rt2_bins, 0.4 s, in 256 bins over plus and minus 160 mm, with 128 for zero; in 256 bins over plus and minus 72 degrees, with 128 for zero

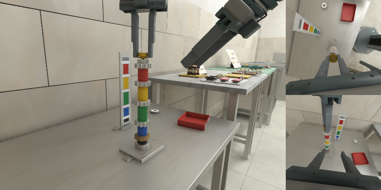R 506 105 300, 70 -12 -71, -18 -98 0, 66. L 649 132 320, 0 0 -100, -96 -27 0, 33. Base. Camera 385 588 318, 49 -84 -23, -86 -50 1

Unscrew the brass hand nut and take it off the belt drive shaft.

0 128 128 128 128 128 128 124 128 128 128 128 128 128 156 128 128 128
